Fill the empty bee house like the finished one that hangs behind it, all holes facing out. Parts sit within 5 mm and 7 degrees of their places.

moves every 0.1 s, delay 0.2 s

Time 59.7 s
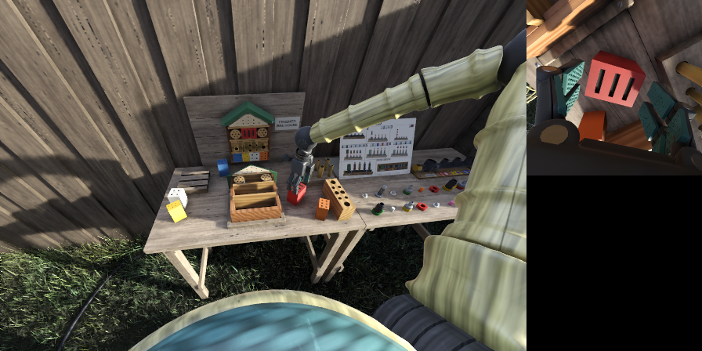C542 R539639387500600500566500576083e619509334

Re500502501
hold
R499499500500500500474
R499500500
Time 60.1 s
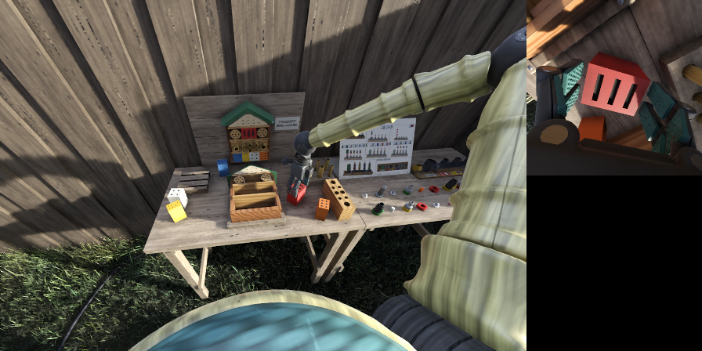C542 R539641387500600500566500576083e619510335

hold
hold
hold
hold
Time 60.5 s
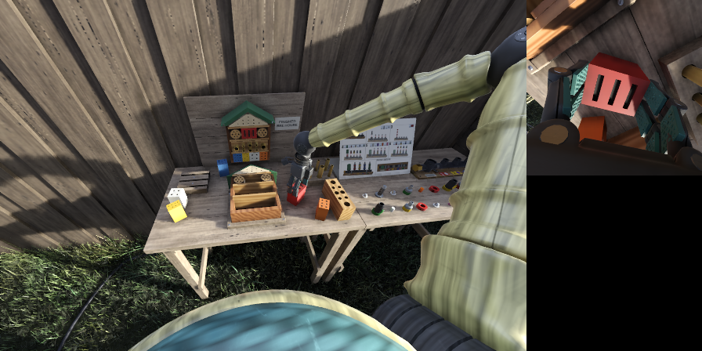C542 R539641387500600500566500576071e619510335

R500490499
R500478499500502500500e506492490
R499462500500506499500e508486484
R498451500500511499500e506480480
R493447501500515500500e500476480
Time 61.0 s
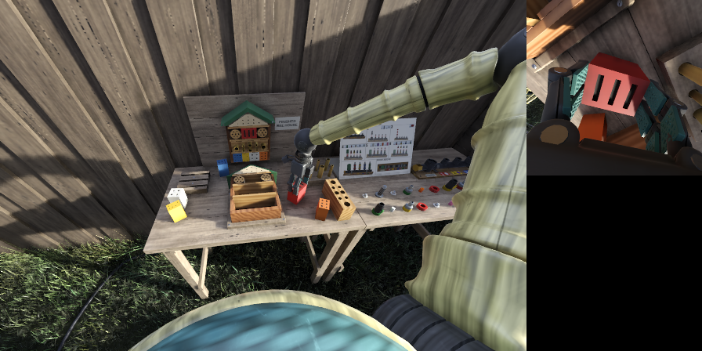C542 R539637387500600500566500575070e620509333

R485451503500517500500e491475486
R470464507500517500500e474477500
R457478511500517500500e460480512
R449491512500516500500e451485519
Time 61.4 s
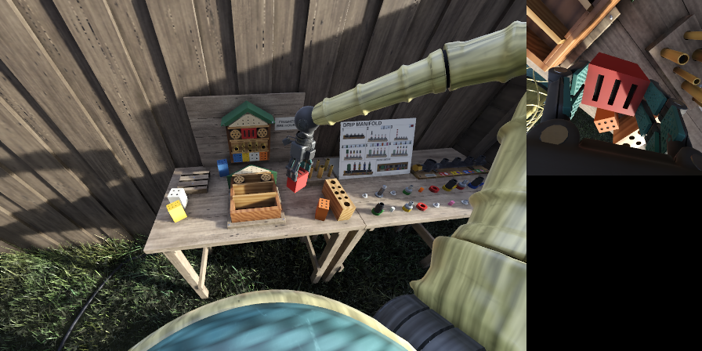C542 R535614388500600500582500557070e616497326

R447497512500515500500e449490521
R447499512500515500500e448493521
R447500512501515501500
R448501512501514501500
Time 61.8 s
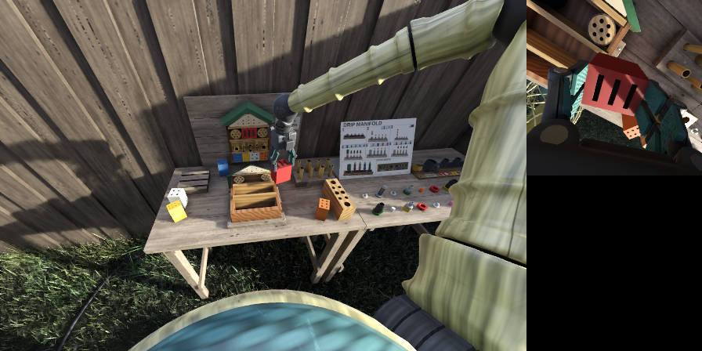C542 R516611392501600500592499539070e600492332

R451502511500513501500e453500515
R462505509500510501500e464504513
R476509506501506501500e477504509
R490506502501503500500
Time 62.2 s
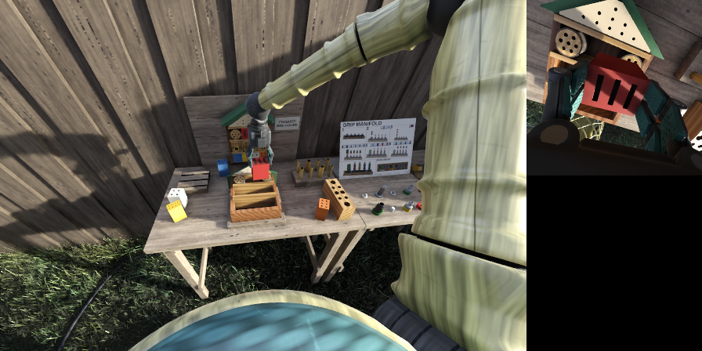C542 R494611398500600499598500518070e578490340

hold
R501499500
hold
hold
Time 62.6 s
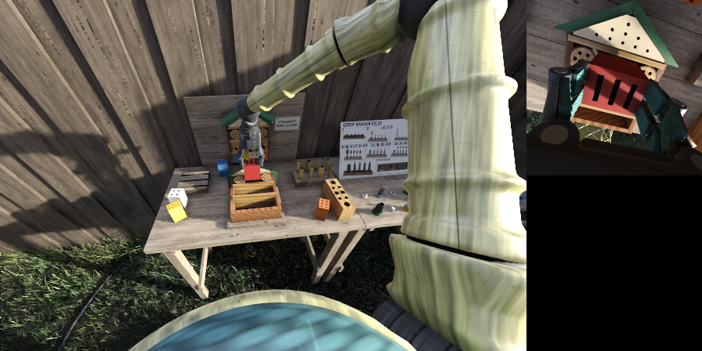C542 R487614399500600500599500512070e571491342

hold
R500503499
R500508499500500501500
R500514500
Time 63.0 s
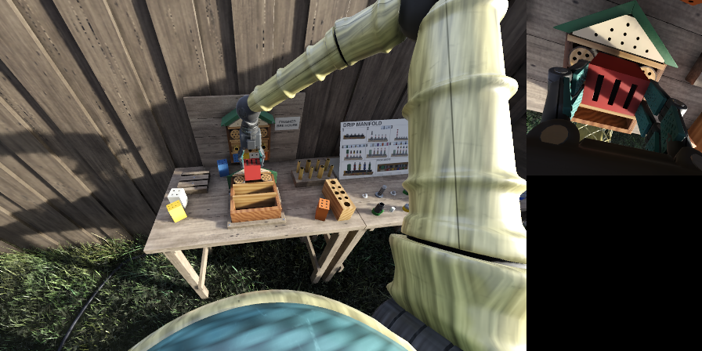C542 R488614399500600500599500512070e571491342

R500519500
R500525499e494511510
R499529499e493513511
R500528499e492513510
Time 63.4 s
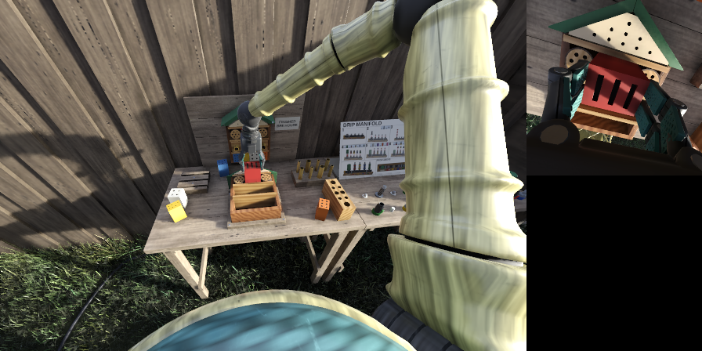C542 R488621399499600500599501512070e569495345

R500525499e492511509
R500517499e494508506
R500510499e496505504
R500504500
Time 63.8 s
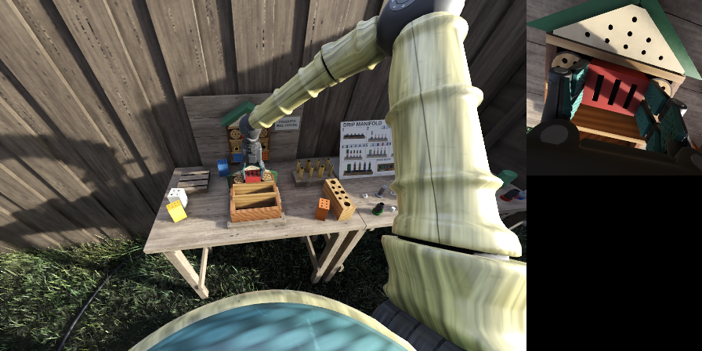C542 R488633399499600500599501512070e566500349

hold
hold
hold
R499499499500500500510
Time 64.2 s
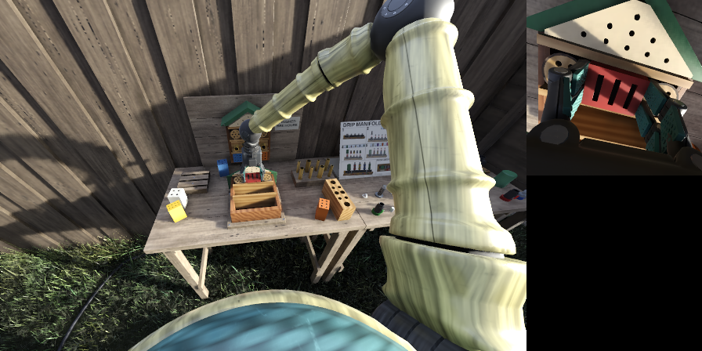C542 R488635399499600500599501512070e566500350

R499499499500500500507
hold
R500500500
hold
hold
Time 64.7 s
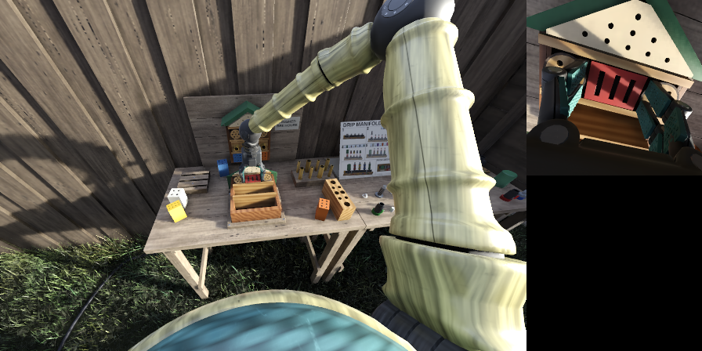C542 R488635399499600500599501512078e565500350

hold
R504493499
R510487498
R527488494
R543494490e537492487
R552498489500499500500e544495485
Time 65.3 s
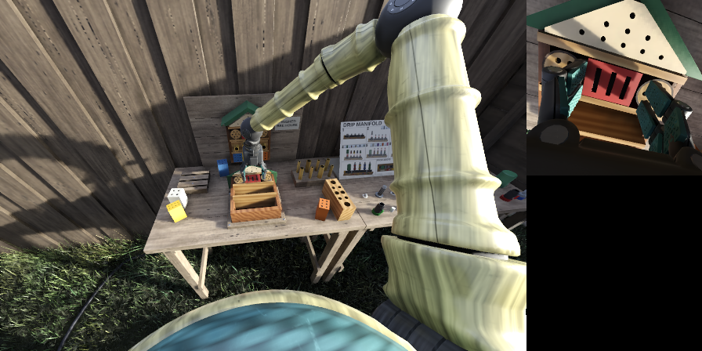C542 R491632399499600500599501512078e571497347

R553499489500499499497e544496484
R553499489
R552499489
R552500489e543500480
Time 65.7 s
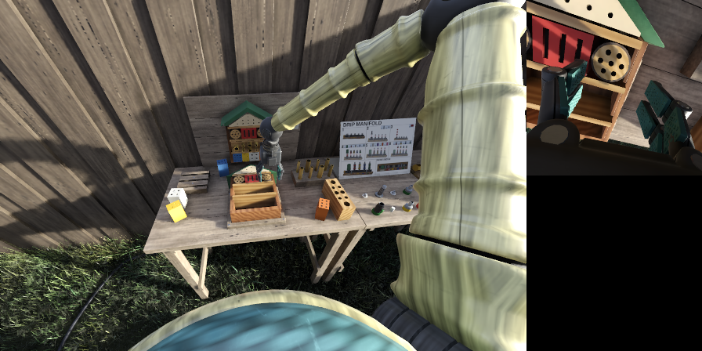C542 R513631394499600500599501513074e590495339

R553500489499499499500
R553500489
R553499490e542503475
R552499489500500499497e543505473
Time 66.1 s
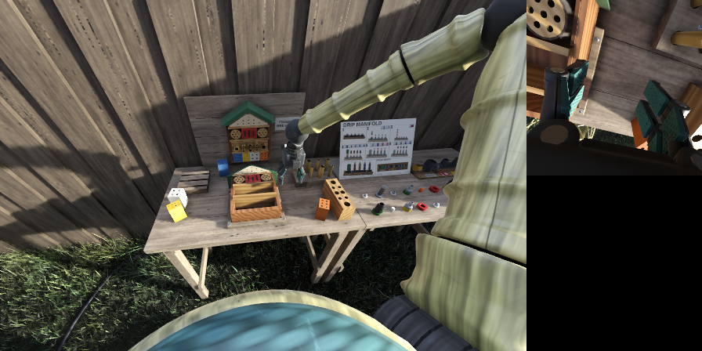C542 R533631390499600500599501514075e604495332

R552499489e541506471
R553500489500499499500e540506469
R553499490e538508468
R552499490e536508468
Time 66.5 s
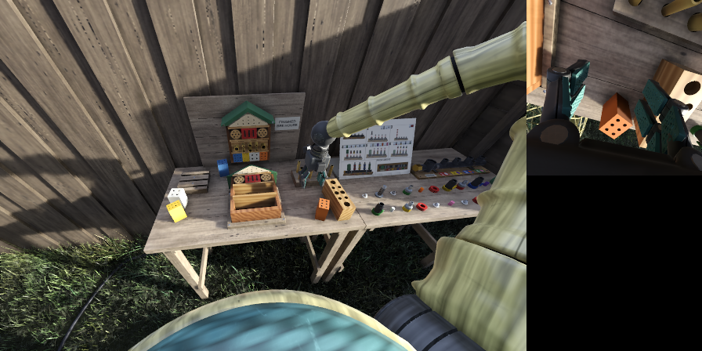C542 R556631385499600500599501514071e623497320

R549501490e532509469
R538503492
R525505495
R512503498
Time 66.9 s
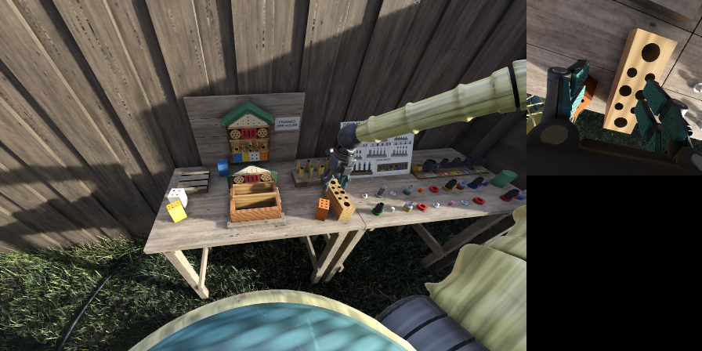C542 R580632380499600500599501515072e642503304

R503501500
hold
hold
R500508500
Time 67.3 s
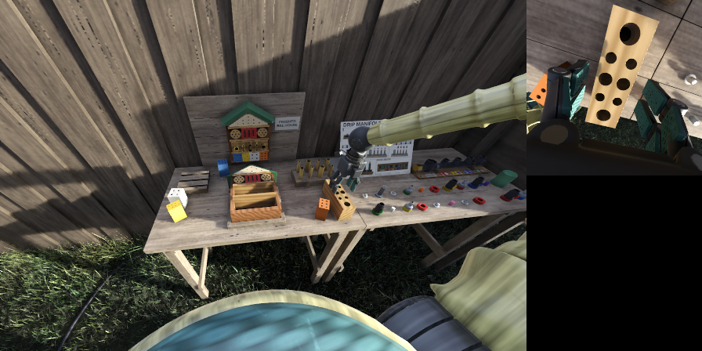C542 R585633379500600500599500515072e643503302

R500516500e499507510
R499518500e500508510
R499516499e499507509
R499510499
